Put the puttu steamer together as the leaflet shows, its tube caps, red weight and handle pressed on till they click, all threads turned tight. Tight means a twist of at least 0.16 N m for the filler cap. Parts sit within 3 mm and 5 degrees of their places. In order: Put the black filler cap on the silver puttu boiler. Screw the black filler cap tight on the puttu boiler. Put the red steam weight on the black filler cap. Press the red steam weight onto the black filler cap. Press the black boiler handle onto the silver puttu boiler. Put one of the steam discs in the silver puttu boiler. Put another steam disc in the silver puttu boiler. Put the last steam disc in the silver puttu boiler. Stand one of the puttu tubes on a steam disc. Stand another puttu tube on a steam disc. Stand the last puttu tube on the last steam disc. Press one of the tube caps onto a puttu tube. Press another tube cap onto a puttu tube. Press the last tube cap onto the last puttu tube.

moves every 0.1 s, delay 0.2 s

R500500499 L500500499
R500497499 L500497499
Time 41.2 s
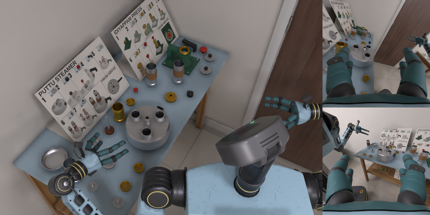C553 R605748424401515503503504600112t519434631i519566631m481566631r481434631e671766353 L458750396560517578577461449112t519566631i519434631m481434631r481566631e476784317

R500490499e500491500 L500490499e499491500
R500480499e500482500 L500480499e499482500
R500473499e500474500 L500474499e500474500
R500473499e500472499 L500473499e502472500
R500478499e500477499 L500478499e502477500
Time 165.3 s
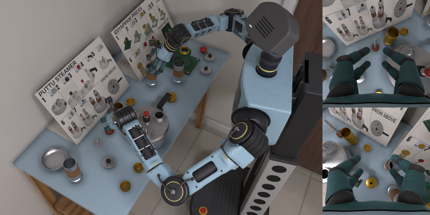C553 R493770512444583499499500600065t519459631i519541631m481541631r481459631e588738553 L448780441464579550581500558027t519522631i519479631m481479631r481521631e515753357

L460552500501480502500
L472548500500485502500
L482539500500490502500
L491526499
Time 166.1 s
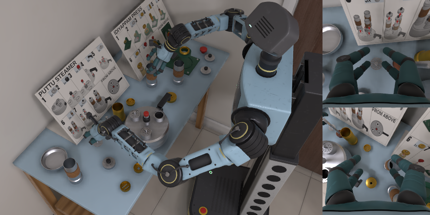C553 R493770512444583499499500600065t519459631i519541631m481541631r481459631e588738553 L429803442450578538561500579027t519522631i519479631m481479631r481521631e514756371

hold
L501507500
L501514500
L501520500
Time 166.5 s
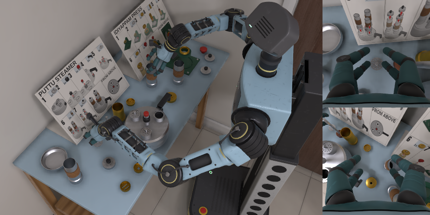C553 R493770512444583499499500600065t519459631i519541631m481541631r481459631e588738553 L429803442450578538561500579027t519522631i519479631m481479631r481521631e515756371

L501521500500499500500t500494500i500506500m500505500r500495500
L501519499
L501516499t500494500i500506500
L502510499t500494500i500506500m500505500r500495500
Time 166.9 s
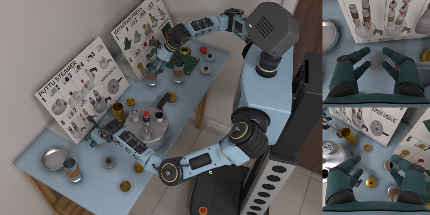C553 R493770512444583499499500600065t519459631i519541631m481541631r481459631e588738553 L429810442450578538560500580020t519518631i519482631m481482631r481518631e515758373

L501506499t500494500i500506500m500505500r500495500
Lt500494500i500506500m500505500r500495500
Lt500494500i500506500m500505500r500495500
Lt500494500i500506500m500505500r500498500
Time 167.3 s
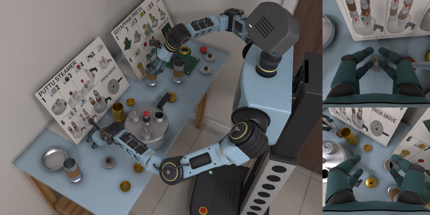C553 R493770512444583499499500600065t519459631i519541631m481541631r481459631e588738553 L429812442450578538560500580006t519511631i519489631m481487631r481513631e516758374

Lt500497500m500501500r500499500
Lt500497498i500506497m500507497r500493497
Lt500493495i500513492m500514493r500485493
Lt500492495m500515493r500485493
Lt500499499i500502498m500504498r500495498
